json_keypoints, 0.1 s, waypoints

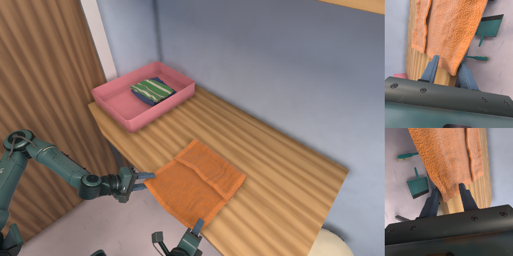R 510 -124 773, 82 26 -50, 52 0 85, 41. L 507 124 772, 82 -26 -51, -53 0 -85, 40. Base. Camera 331 -259 1475, 50 47 -72, 70 -71 2
{"right": {"points": [411.2, -155.1, 833.5, 494.1, -123.4, 747.2, 525.8, -123.7, 798.9]}, "left": {"points": [409.0, 155.1, 833.4, 491.2, 124.5, 746.1, 523.1, 124.2, 797.1]}, "base": [0.0, 0.0, 0.000]}

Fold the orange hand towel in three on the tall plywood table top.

{"right": {"points": [409.6, -155.4, 836.0, 495.7, -123.4, 755.4, 520.2, -123.6, 794.8]}, "left": {"points": [406.2, 154.4, 836.1, 492.3, 124.0, 754.9, 516.8, 124.0, 793.9]}, "base": [-0.2, -0.4, 0.001]}
